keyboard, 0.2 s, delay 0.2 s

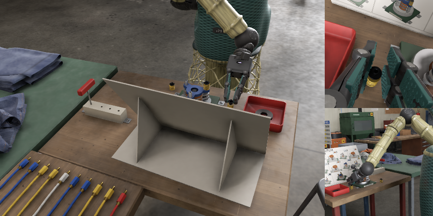R 199 602 804, -34 53 -78, -92 0 40, 19. Camera 658, -4 62 78, 100 7 0

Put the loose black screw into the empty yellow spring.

> z15
